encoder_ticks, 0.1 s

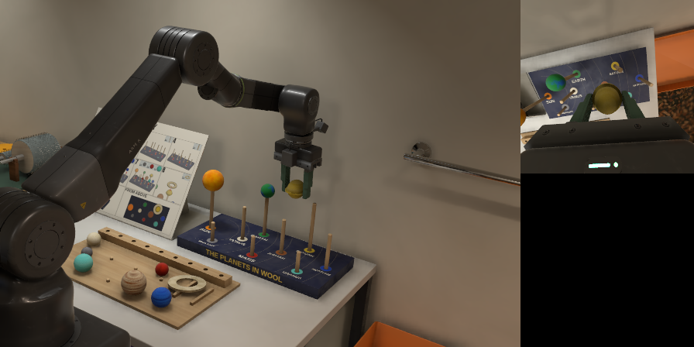R joints 4 63 39 0 73 5, 777 -111 200, 8 -1 -100, -14 -99 0, 53. Torso joints 534. Base. Camera -483 -713 731, 82 46 -34, 51 -86 7
2088,2769,2496,2044,2874,2104,53,534,0,0,2048

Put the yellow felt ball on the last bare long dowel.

2109,2825,2370,2042,2940,2090,52,534,0,0,2048
